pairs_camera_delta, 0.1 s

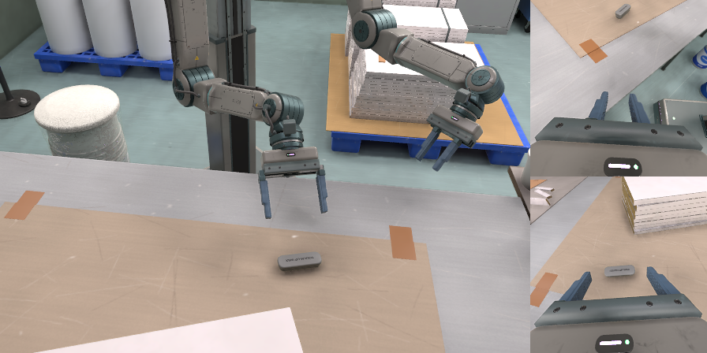R 61 65 924, 12 97 -22, -99 9 -13, 101. L 381 -37 1087, -56 82 13, -62 -52 59, 37. Camera 754, 1 -76 -65

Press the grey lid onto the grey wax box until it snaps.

R: position x=+0 y=-4 z=+1 rotation rx=+0.1 ry=+0.0 rz=+0.0 | L: position x=+0 y=+0 z=+0
